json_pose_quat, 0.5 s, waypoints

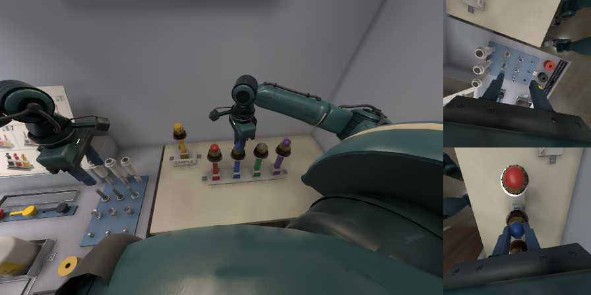R 406 -302 201, 0 0 -100, 97 -26 0, 27. L 486 119 259, 0 0 -100, -94 34 0, 54. Base. Head -31 47. Camera 97 -41 618, 58 -35 -73, -52 -85 0
{"right": {"position": [0.406, -0.302, 0.201], "rotation": [0.001, 0.793, 0.609, -0.001], "gripper": 0.027}, "left": {"position": [0.486, 0.119, 0.259], "rotation": [0.001, -0.573, 0.819, -0.002], "gripper": 0.054}, "base": [0.000, 0.000, 0.000], "head": [-0.547, 0.822]}

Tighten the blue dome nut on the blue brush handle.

{"right": {"position": [0.406, -0.302, 0.200], "rotation": [0.001, 0.364, 0.931, 0.000], "gripper": 0.042}, "left": {"position": [0.485, 0.119, 0.259]}}
